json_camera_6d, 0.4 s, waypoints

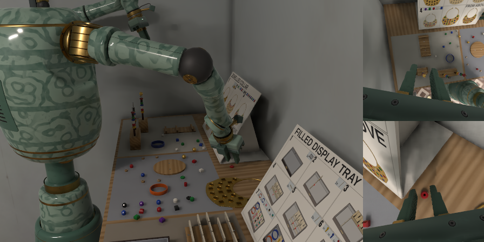R 186 138 1296, 32 68 66, 82 16 -55, 26. L -152 -352 1616, 41 89 20, -24 32 -92, 26. Base. Camera 591, -4 -95 -32
{"right": {"position": [0.186, 0.138, 1.296], "rotation": [0.483, -0.715, 0.506, 0.817, 0.158, -0.555], "gripper": 0.026}, "left": {"position": [-0.152, -0.352, 1.616], "rotation": [0.879, -0.327, -0.348, -0.244, 0.319, -0.916], "gripper": 0.026}, "base": [0.000, 0.000, 0.000]}

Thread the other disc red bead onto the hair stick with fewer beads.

{"right": {"position": [0.187, 0.154, 1.303], "rotation": [0.483, -0.715, 0.506, 0.816, 0.159, -0.555], "gripper": 0.026}, "left": {"position": [-0.153, -0.352, 1.616], "rotation": [0.879, -0.327, -0.348, -0.244, 0.319, -0.916], "gripper": 0.026}, "base": [0.000, 0.000, 0.000]}
